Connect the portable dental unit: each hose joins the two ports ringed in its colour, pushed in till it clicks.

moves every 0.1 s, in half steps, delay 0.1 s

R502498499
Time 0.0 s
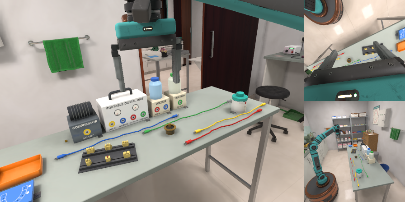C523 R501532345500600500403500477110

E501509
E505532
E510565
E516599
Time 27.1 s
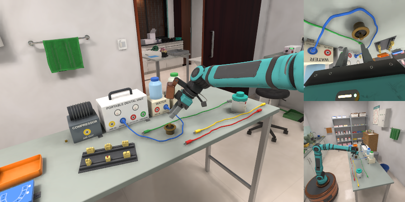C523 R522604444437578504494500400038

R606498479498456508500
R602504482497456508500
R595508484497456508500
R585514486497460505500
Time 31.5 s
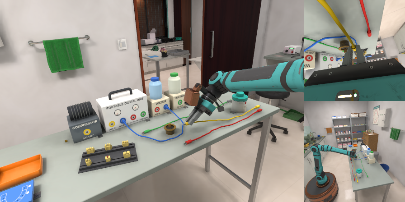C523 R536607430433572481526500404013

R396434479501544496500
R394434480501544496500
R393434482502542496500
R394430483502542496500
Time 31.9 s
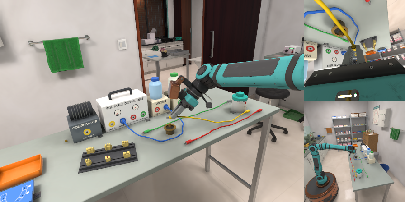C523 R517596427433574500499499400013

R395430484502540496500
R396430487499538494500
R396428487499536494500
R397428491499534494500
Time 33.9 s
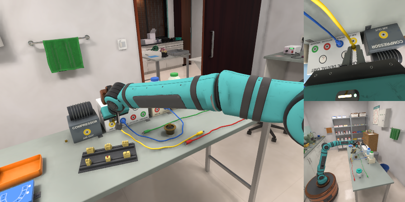C523 R449603439466572560413500451013

R498558515
R498532508
hold
hold
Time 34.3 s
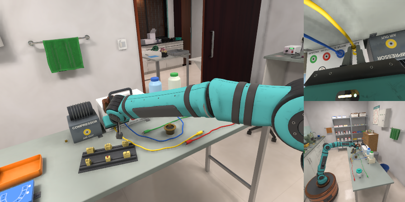C523 R448613442467571562412500452013

hold
hold
hold
R503496499
R504494500
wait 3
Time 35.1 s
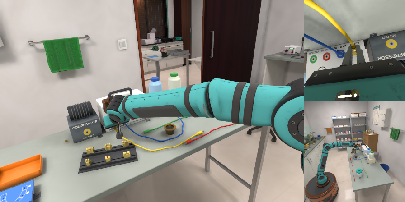C523 R448613443467571562412500452013

R500496500500502500500
R497496505498502499500
R495498509
R496498512
R496496512
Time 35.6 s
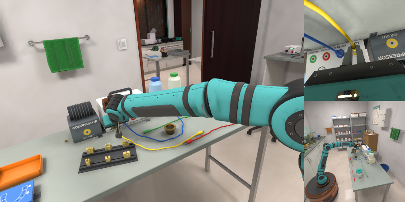C523 R448613443467572561412500453013

R495494513
R492496514
R492498514
R491500518
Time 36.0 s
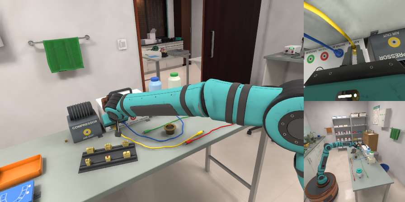C523 R446613446468572561412500453013

R489502521
R489502521
R488502523
R488502523
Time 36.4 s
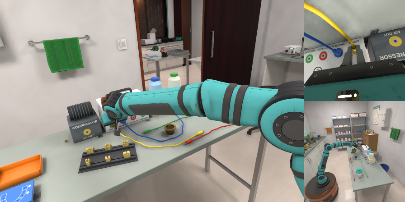C523 R446613447469573560412500453013

hold
hold
R497500510
R501498503
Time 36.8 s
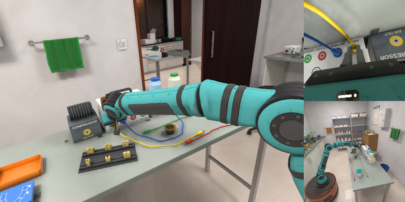C523 R445613448468573560412500453013

R503496499
R505496496
hold
hold
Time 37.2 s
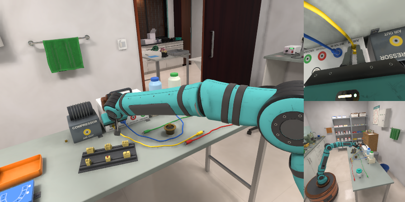C523 R445613448467572561412500453013

R503496499500502500525
hold
hold
hold
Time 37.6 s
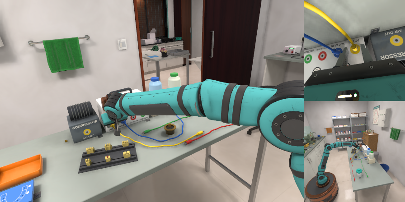C523 R445613448468572561411500453038

hold
hold
R512474490498502499500
R526452484498508499500
R549436480496520498500
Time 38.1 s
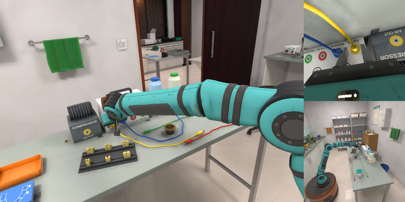C523 R446613447468573561411500454038

R567442482496532498500
R578458488495540497500
R581474491494544498500
R582486493492544498500
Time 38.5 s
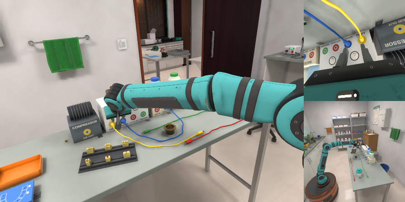C523 R456603444479574564405500469038

R582494494492544498500
R584498495494544499500
R585502498494544499500
R586504496496546500500
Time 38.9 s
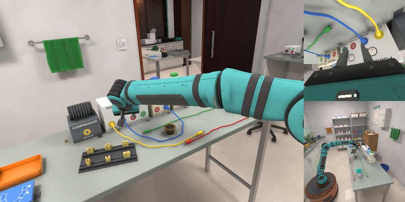C523 R470602444497577563400500495038

R590504494494546500500
R596504493496546500500
R600504491498544498500
R608504488500544498500
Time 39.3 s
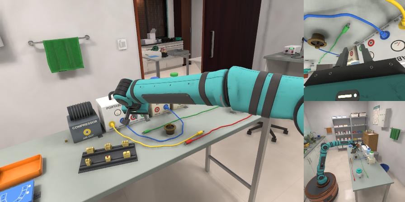C523 R486603443514579560403499523038

R615502485499544498500
R626500481502546499500
R630500481504544498500
R630498478504544495500
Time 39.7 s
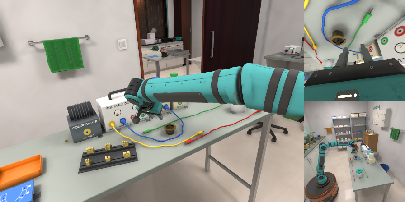C523 R508604440531579553414499552038

R629500478502544496500
R623502480502546496500
R618506483500544497500
R603510485500540497500
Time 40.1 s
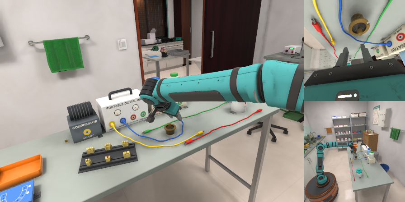C523 R528604437544577545429499571038

R587516486500534497500
R564522489501526498500
R543526494500518500500
R524518496500510500500
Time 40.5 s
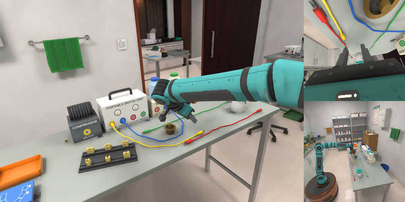C523 R544607435554577535446500584038

hold
hold
hold
R508500479500502500484
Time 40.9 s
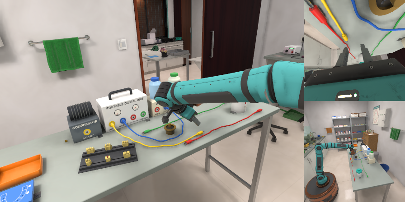C523 R547610434556577532450500587038

R515508462
R522528462
R524546477
R520554493
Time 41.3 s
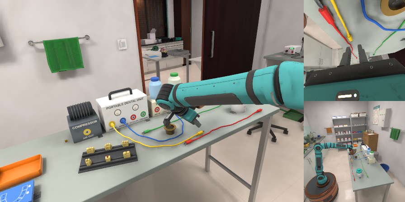C523 R549612430556576532451500587022

R514544499
R505526503
R500510504
R496502507
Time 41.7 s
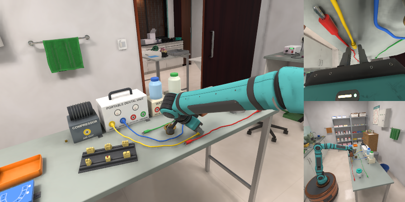C523 R551620429556576532451500587022

R498500508
R499504506
R501506503
R501504498
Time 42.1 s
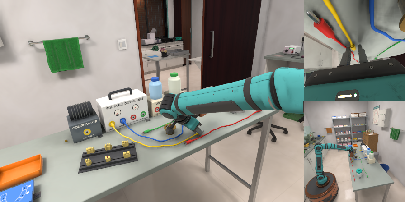C523 R551621431556576532451500587022

hold
hold
R503498499499500502478
hold
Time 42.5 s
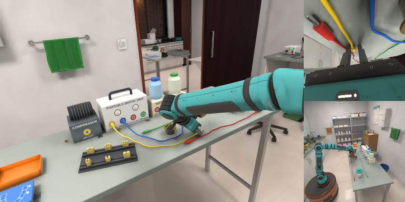C523 R550622431556576532451500587022

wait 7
R503500499
hold
hold
R486478497500494500500
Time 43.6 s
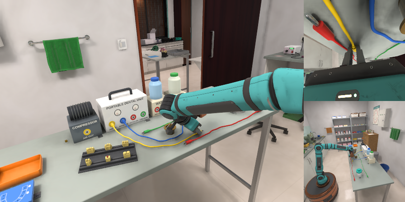C523 R550622431556577531451500587013

R465456496499486502500
R432438493499476502500
R405438491499466502500
R385444493499458502500
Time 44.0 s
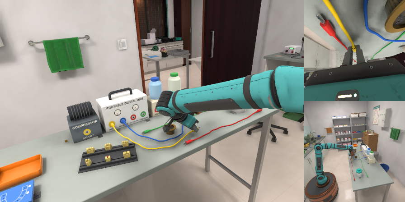C523 R542615430552577536442500582012

R376450492499456504500
R373456491499454504500
R373458492499454504500
R371462493498454504500
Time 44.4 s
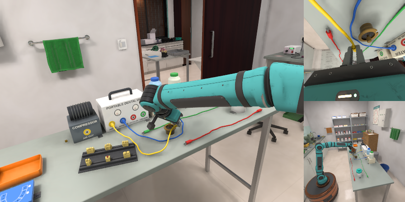C523 R523607429541578547425500566012

R371466495500454503500
R372468497499454503500
R374470499499452503500
R376472504501452502500
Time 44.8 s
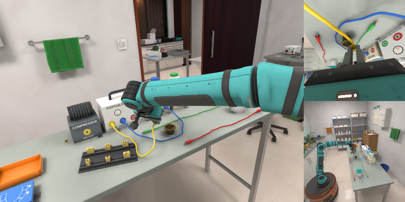C523 R499601428526579556409500542012

R380476511503454501500
R387486527506456500500
R392500540508456500500
R392518536508458501500
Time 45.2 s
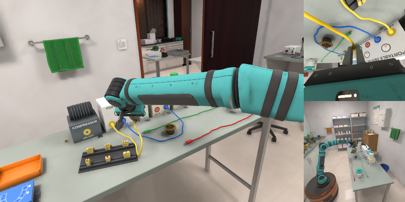C523 R477597430509579561401500515012

R387534521508458501500
R378540500504458502500
R373538484502458502500
R370534475500458502500
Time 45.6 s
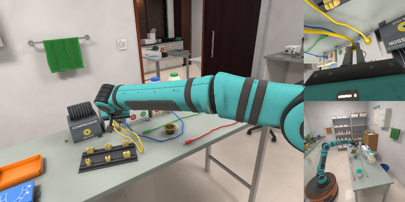C523 R456602434493576565401501489012

R373534473498460502500
R383530473498464501500
R398530476497468501500
R423526482497476501500
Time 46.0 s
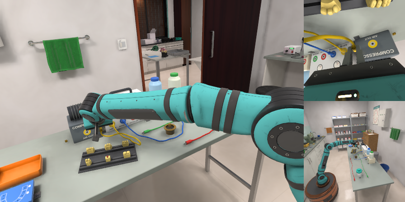C523 R433609430478577560406501465012

R445522487497482501500
R470514492
hold
hold
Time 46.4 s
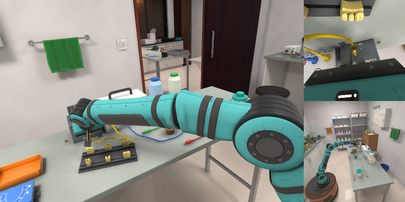C523 R421614427471577556412500453012

R503496499
hold
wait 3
R499496502500498500500
R496496507498498499500
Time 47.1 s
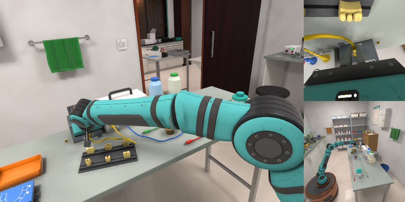C523 R421614427470577556412500453012

R494496511498498499500
R494498511
R494496511
R493496512
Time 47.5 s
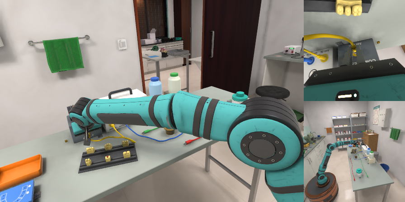C523 R420614429470578555412500452012

R494496515
R493498517
R491500520
R488500523
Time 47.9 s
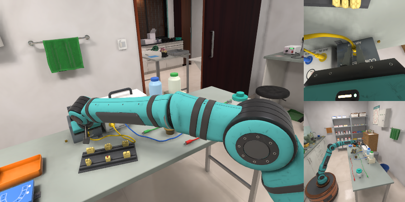C523 R419614431471579554412500452012

R488502523
R487502525
R487502525
hold
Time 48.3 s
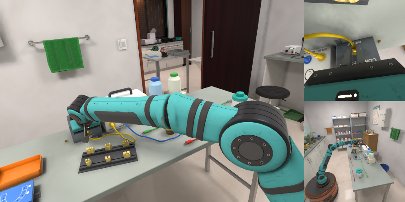C523 R418613432472580553412501453013

hold
hold
hold
R496500512
R500498504
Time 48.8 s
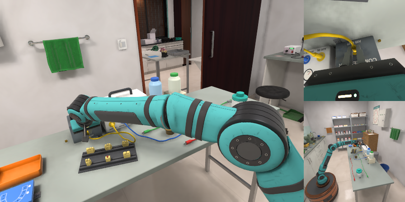C523 R418614433472580553412500453013

R502498501
R504496497
hold
hold
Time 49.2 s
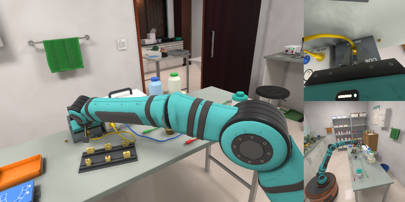C523 R418614433470579554412500452013

hold
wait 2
R503496499500500500525
R502496501
hold
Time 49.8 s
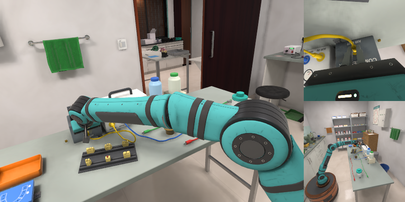C523 R418614433470578555412500452019

hold
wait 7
R501494498
hold
hold
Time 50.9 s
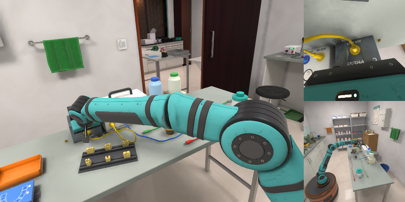C523 R418613433470578554412500452038

hold
hold
hold
hold
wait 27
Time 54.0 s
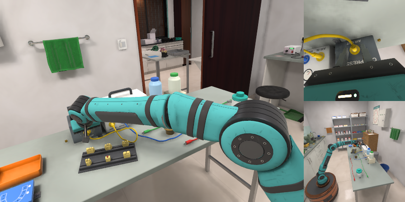C523 R418613433470578554412500452038

hold
hold
R511472483500498500500
R523448467500494500500
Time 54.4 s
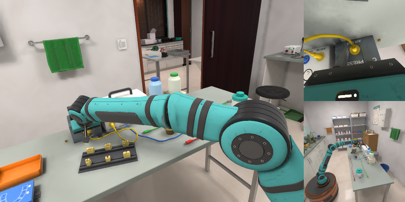C523 R418613433470578554412500452038

R540428440500486500500
R554428420498478499500
R568438405497468498500
R579448401497462498500
